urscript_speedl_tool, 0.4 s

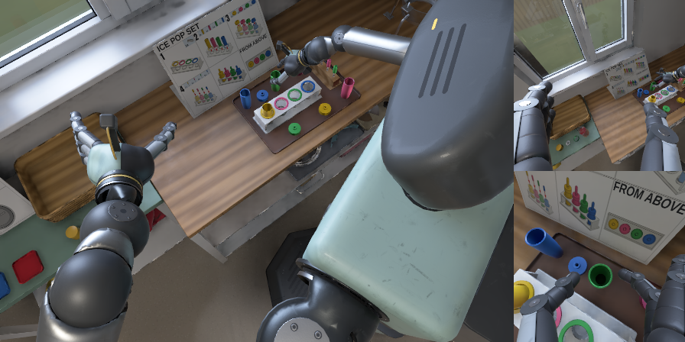R 15 1017 797, -58 78 25, 37 -3 93, 55, tips 0 -37 145, 23 100 131, 0 35 147, -23 103 129. L -255 495 280, -27 45 85, 95 28 15, 126, tips 0 76 145, 23 -74 147, 0 -74 147, -23 -74 147. Base. Camera 1902, -5 93 37, 100 6 0

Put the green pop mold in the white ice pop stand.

speedl(in_tool([-0.024, -0.001, 0.031, 0.00, 0.00, 0.00]), a=5) # right
rq_move(171) # right
set_thumb([0.000, 0.014, 0.000]) # right
set_index([0.000, 0.000, 0.000]) # right
set_middle([0.000, -0.017, 0.000]) # right
set_ring([0.000, 0.000, 0.000]) # right
speedl(in_tool([0.000, 0.000, 0.000, 0.00, 0.00, 0.00]), a=5) # left
rq_move(0) # left
set_thumb([0.000, 0.000, 0.000]) # left
set_index([0.000, 0.000, 0.000]) # left
set_middle([0.000, 0.000, 0.000]) # left
set_ring([0.000, 0.000, 0.000]) # left
set_base([0.000, 0.000, 0.000])
